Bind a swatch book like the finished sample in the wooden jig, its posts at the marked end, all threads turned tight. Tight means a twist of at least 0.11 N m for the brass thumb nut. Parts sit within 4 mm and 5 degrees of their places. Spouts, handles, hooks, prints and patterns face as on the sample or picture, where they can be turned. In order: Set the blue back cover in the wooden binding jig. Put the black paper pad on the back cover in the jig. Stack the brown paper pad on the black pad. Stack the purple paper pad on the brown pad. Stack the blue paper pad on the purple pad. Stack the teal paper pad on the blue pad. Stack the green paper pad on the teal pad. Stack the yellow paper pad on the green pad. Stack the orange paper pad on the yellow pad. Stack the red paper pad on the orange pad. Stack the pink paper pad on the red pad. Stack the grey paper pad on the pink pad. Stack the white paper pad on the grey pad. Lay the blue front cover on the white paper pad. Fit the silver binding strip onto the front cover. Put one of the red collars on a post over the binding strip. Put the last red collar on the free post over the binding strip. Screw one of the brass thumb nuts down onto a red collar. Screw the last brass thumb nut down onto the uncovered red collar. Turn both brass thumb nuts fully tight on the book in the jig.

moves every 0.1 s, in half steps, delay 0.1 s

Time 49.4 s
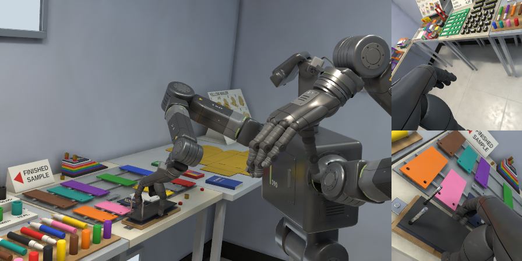C511 R480630600502600503413500549055t515511625i524581626m506581626r490543556l478542551e492553659 L544549447500600500595500531096t515512623i521394624m504394625r487393622l472396602e629545467

R504506503t500498500i500502500m500502500e500498496
Rt500498500i500503500m500502500
R501500502t500498500m500502500
Ri500502500m500502500
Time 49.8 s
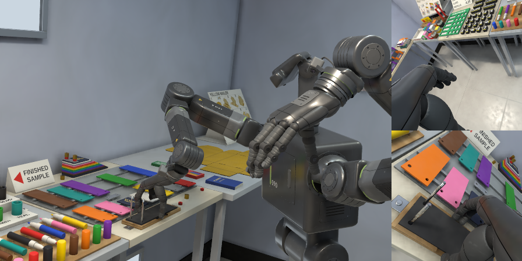C511 R481632600501600503413500549059t515509625i524584626m506583626r490543556l478542551e492553658 L544549447500600500595500531096t515512623i521394624m504394625r487393622l472396602e629546467

Rt501500500r500498504l500500503
R501498502r500499504l501498505
R501486502500498500500t500501500r500498507l501497505
R498464501500494500500l501498504
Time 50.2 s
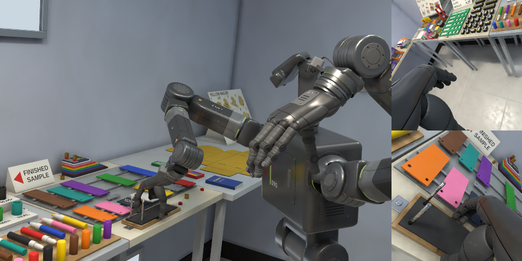C511 R480632600501600503413500549061t515508625i524585626m506584626r490541560l478541555e492553658 L544549447500600500595500531096t515512623i521394624m504394625r487393622l472396602e629546467

R482454504500486500500r500499505l500500502
R455460509500474500500r500500502l500500502
R433474513498462501500r500500502l500500502e519492556
R423488516498458501500e517504556
